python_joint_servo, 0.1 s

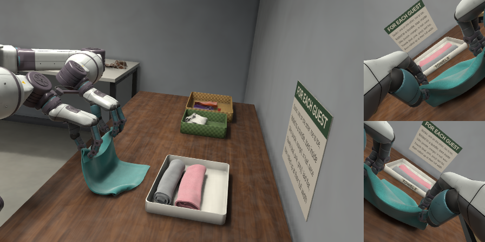R joints 140 52 -104 131 43 -75 87, 709 -125 927, 25 -1 -97, 97 3 25, 0, tips 22 44 154, 31 66 156, 6 63 154. L joints 124 45 -86 128 40 -82 79, 718 53 927, 26 -1 -97, -96 10 -26, 2, tips 22 -48 151, 30 -71 154, 6 -70 153. Torso joints 292. Base. Camera 1093 -1069 1402, -10 94 -33, 99 14 9
right.servo_j([2.447, 0.904, -1.823, 2.280, 0.746, -1.303, 1.513])
right.gripper.move(0.000)
right.move_thumb(0.022, 0.044, 0.154)
right.move_index(0.031, 0.066, 0.156)
right.move_middle(0.006, 0.063, 0.154)
left.servo_j([2.165, 0.779, -1.509, 2.226, 0.695, -1.433, 1.379])
left.gripper.move(0.002)
left.move_thumb(0.022, -0.048, 0.151)
left.move_index(0.030, -0.071, 0.154)
left.move_middle(0.006, -0.070, 0.153)
torso.move(0.292)
base.move(0.000, 0.000, 0.000)

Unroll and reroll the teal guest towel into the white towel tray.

right.servo_j([2.444, 0.908, -1.857, 2.319, 0.743, -1.312, 1.548])
right.move_thumb(0.023, 0.060, 0.149)
right.move_index(0.029, 0.052, 0.151)
right.move_middle(0.007, 0.059, 0.152)
left.servo_j([2.143, 0.788, -1.523, 2.264, 0.700, -1.450, 1.404])
left.gripper.move(0.000)
left.move_thumb(0.022, -0.054, 0.149)
left.move_index(0.030, -0.065, 0.151)
left.move_middle(0.006, -0.069, 0.153)
